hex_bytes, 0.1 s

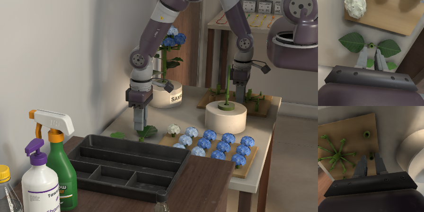R 314 679 1786, 1 100 0, -30 0 -95, 26. L -45 663 1508, 0 100 0, -30 0 -96, 24. Base. Camera 1446, 1 37 93, 100 -2 0

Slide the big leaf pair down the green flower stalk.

7FE7FF82B800800800B95800800800800800800BE8800800800
